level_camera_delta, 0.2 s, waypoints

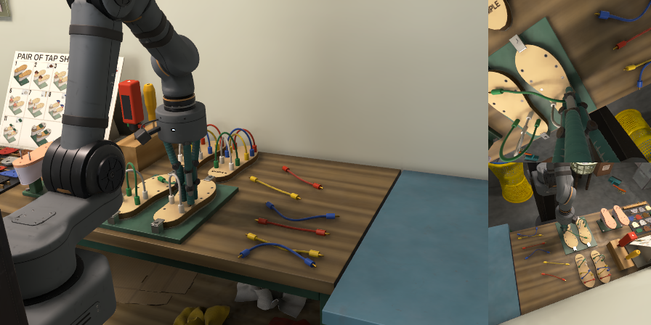R -149 544 1133, 0 100 1, 97 0 -24, 10. Base. Camera 598, -2 39 92, 100 6 0

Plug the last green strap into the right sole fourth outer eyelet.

R499507499500500500490 B500500500
